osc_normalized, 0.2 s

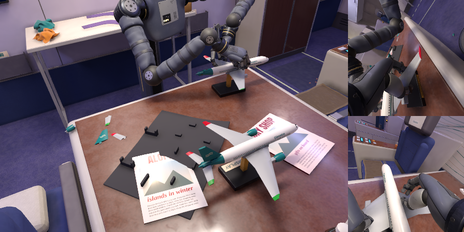R 570 9 863, 2 33 -94, 88 44 18, 10, tips 15 35 124, 24 60 125, 6 60 125, -10 40 66, -22 39 60. L 444 26 825, 35 -17 -92, 25 96 -8, 30, tips 15 -23 123, 24 -67 125, 6 -68 124, -10 -43 56, -22 -42 50. Base. Camera 1138 -937 1444, -58 52 -62, 70 71 -7

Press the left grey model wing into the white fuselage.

[0.019, -0.027, 0.051, 0.000, 0.000, 0.000, -0.12, -0.001, -0.084, -0.013, 0.000, 0.045, 0.000, 0.000, 0.044, 0.000, 0.000, 0.000, 0.000, 0.000, 0.000, 0.000, 0.000, 0.000, 0.000, 0.000, 0.000, 0.000, 0.36, 0.018, 0.051, 0.008, 0.001, -0.038, 0.005, 0.000, -0.030, 0.005, 0.000, 0.000, 0.000, 0.000, 0.000, 0.000, 0.000, 0.000, 0.000]
